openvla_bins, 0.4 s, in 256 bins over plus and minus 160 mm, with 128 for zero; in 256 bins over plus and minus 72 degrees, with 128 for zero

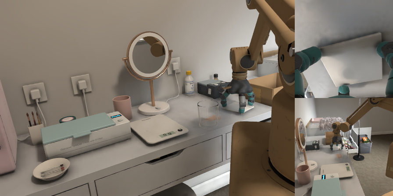R 403 31 1079, 10 95 31, 13 -32 94, 97, tips 0 -49 119, 56 32 119, -55 32 119. Camera 425, -10 -95 -30

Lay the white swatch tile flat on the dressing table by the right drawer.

128 130 129 128 128 128 159 128 128 128 128 128 128 128 128 128
